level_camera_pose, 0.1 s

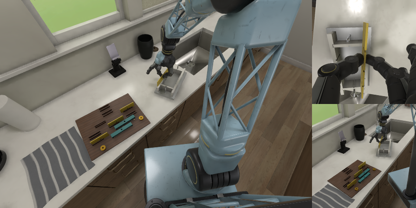R 46 605 635, -8 100 5, -87 -9 48, 0, tips 0 -11 175, 30 97 176, 0 9 177, -30 95 177. Camera 1676, 0 83 56, 100 0 0
R511651409492600505413491548000t500500500i500500500m500500500r500500500

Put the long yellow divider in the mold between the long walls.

R524652417492600504411491544000t500525485m500459474
